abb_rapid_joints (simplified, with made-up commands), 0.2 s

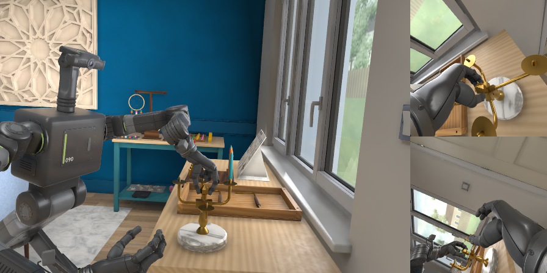R joints 64 59 -87 75 -129 -57 -51, 583 -280 168, 11 90 42, 99 -15 5, 50, tips 15 14 125, 24 79 125, 6 79 125, -10 40 66, -21 39 59. L joints 111 16 -100 86 67 -92 100, 591 57 178, 0 0 -100, -86 -51 0, 19, tips 14 -29 124, 24 -65 126, 6 -63 125, -10 -40 59, -21 -40 54. Torso joints 196. Base. Camera 939 -850 499, -36 92 -14, 93 37 5
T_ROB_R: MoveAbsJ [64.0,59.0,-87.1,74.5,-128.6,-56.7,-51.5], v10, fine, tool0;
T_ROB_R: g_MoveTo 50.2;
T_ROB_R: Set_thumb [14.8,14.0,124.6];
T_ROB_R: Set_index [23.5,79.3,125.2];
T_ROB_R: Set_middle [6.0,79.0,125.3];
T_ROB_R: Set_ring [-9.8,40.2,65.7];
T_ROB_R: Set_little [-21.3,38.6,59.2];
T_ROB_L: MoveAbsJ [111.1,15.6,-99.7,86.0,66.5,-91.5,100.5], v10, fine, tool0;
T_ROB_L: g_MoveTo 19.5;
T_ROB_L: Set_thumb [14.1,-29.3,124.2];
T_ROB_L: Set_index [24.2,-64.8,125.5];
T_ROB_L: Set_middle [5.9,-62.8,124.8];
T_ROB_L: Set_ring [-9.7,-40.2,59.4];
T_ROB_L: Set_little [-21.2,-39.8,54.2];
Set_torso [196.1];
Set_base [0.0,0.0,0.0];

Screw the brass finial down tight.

T_ROB_R: MoveAbsJ [63.9,58.9,-87.2,74.3,-128.6,-56.8,-51.5], v10, fine, tool0;
T_ROB_R: g_MoveTo 50.0;
T_ROB_R: Set_thumb [14.8,14.1,124.6];
T_ROB_R: Set_index [23.5,79.4,125.2];
T_ROB_R: Set_middle [6.0,78.9,125.3];
T_ROB_R: Set_ring [-9.8,41.0,65.3];
T_ROB_R: Set_little [-21.0,38.6,59.2];
T_ROB_L: MoveAbsJ [111.7,17.2,-100.7,88.2,65.8,-87.9,97.5], v50, fine, tool0;
T_ROB_L: g_MoveTo 4.7;
T_ROB_L: Set_thumb [17.7,-56.7,114.2];
T_ROB_L: Set_index [22.2,-50.0,120.6];
T_ROB_L: Set_middle [5.5,-51.6,120.0];
T_ROB_L: Set_ring [-9.7,-41.1,57.5];
T_ROB_L: Set_little [-21.1,-40.8,52.9];
Set_base [0.0,0.2,0.0];
